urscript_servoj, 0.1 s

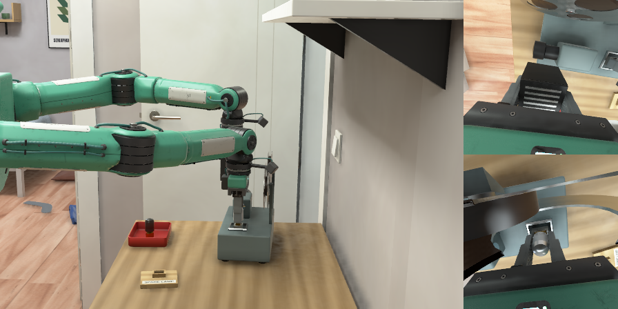R joints 84 -8 -90 38 -95 86 -121, 737 80 913, 0 -1 -100, -22 -97 1, 26. L joints 96 34 -98 66 -84 88 -161, 740 277 1000, -1 0 -100, -23 -97 0, 58. Torso joints 631. Base. Camera 531 -1445 1414, 12 97 -21, 99 -12 1
servoj([1.4705, -0.1439, -1.5708, 0.6607, -1.6521, 1.4995, -2.1070]) # right
rq_move(195) # right
servoj([1.6727, 0.5886, -1.7039, 1.1583, -1.4600, 1.5410, -2.8158]) # left
rq_move(122) # left
set_torso([0.631])
set_base([0.000, 0.000, 0.0000])

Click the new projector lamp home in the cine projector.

servoj([1.4557, -0.1542, -1.5766, 0.6378, -1.6567, 1.4858, -2.1187]) # right
rq_move(254) # right
servoj([1.6714, 0.5865, -1.7039, 1.1525, -1.4595, 1.5411, -2.8194]) # left
rq_move(145) # left
set_base([0.000, 0.000, 0.0002])
